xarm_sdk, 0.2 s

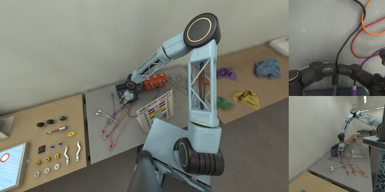R 286 494 31, -20 6 -98, -71 68 19, 0, tips 0 -13 158, 30 95 176, 0 9 160, -30 95 176. Camera -2 229 866, 42 19 -89, 40 -92 0
arm.set_servo_cartesian([286.4, 494.2, 30.9, 169.2, -5.1, -132.9])
arm.set_gripper_position(0)
arm.move_thumb(0.0, -13.4, 157.9)
arm.move_index(30.3, 95.4, 175.9)
arm.move_middle(0.0, 9.1, 160.1)
arm.move_ring(-30.3, 95.2, 176.0)

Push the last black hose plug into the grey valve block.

arm.set_servo_cartesian([292.1, 499.1, 30.6, 168.9, -5.0, -132.9])
arm.move_thumb(0.0, -7.7, 154.8)
arm.move_index(30.3, 95.7, 175.8)
arm.move_middle(0.0, 0.0, 155.0)
arm.move_ring(-30.3, 95.0, 176.1)
